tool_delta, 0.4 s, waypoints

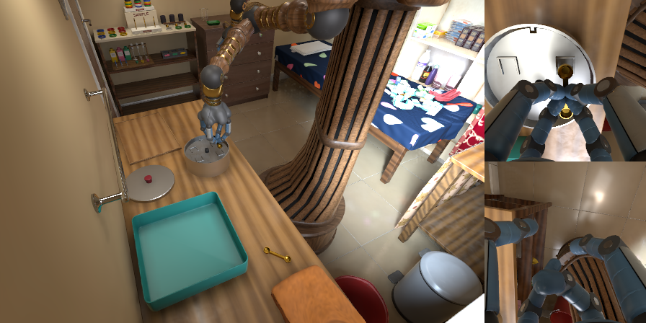R -55 579 1523, -13 99 3, 97 14 -19, 19, tips 0 -64 179, 23 0 179, 0 -26 113, -22 -1 179. L -104 684 892, -1 100 1, 32 -1 95, 4, tips 0 12 175, 11 -2 176, 1 -11 175, -11 3 176. Base. Camera 798, 1 67 74, 100 -1 0

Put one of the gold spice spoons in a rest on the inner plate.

R500500500500500500501t500500500i500500500m500500500r500500500 L499498517494505501496t500483489i472501479m498527480r527497480 B500500500
